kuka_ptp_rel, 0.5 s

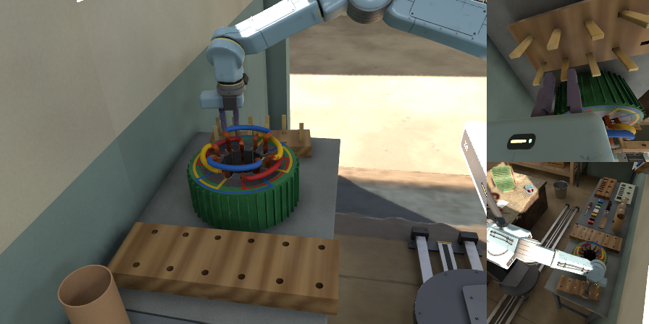R joints 14 67 37 55 -60 80 -103, 744 5 93, 1 -1 -100, -99 -16 -1, 21. Torso joints 536. Base. Camera 471 864 561, 24 -80 -55, -97 -24 -8

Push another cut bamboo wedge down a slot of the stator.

GRIP(0.0)
